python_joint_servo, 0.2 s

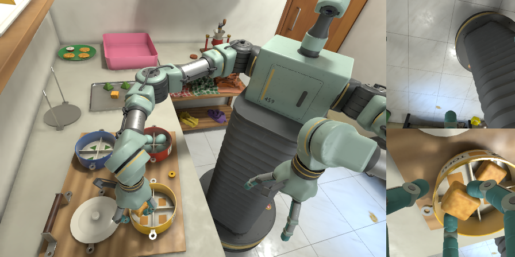R joints 86 26 -88 63 -128 107 7, 628 -205 114, 0 -1 -100, -100 8 0, 46, tips 0 -35 146, 25 15 148, -24 14 149. L joints 101 32 -88 112 -116 114 -47, 440 119 236, 0 0 -100, 0 -100 0, 142, tips 0 82 147, 71 -41 147, -71 -41 147. Torso joints 364. Base. Camera 812 38 732, -64 -34 -69, -55 83 10
right.servo_j([1.498, 0.454, -1.540, 1.094, -2.230, 1.869, 0.123])
right.gripper.move(0.046)
right.move_thumb(0.000, -0.035, 0.146)
right.move_index(0.025, 0.015, 0.148)
right.move_middle(-0.024, 0.014, 0.149)
left.servo_j([1.770, 0.552, -1.541, 1.960, -2.026, 1.997, -0.814])
left.gripper.move(0.142)
left.move_thumb(0.000, 0.082, 0.147)
left.move_index(0.071, -0.041, 0.147)
left.move_middle(-0.071, -0.041, 0.147)
torso.move(0.364)
base.move(0.000, 0.000, 0.000)

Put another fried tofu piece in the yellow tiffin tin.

right.servo_j([1.497, 0.467, -1.537, 1.108, -2.229, 1.867, 0.126])
right.gripper.move(0.043)
right.move_index(0.023, 0.014, 0.148)
right.move_middle(-0.022, 0.013, 0.147)
left.servo_j([1.773, 0.542, -1.539, 1.964, -2.027, 2.001, -0.803])
base.move(0.004, 0.014, -0.006)
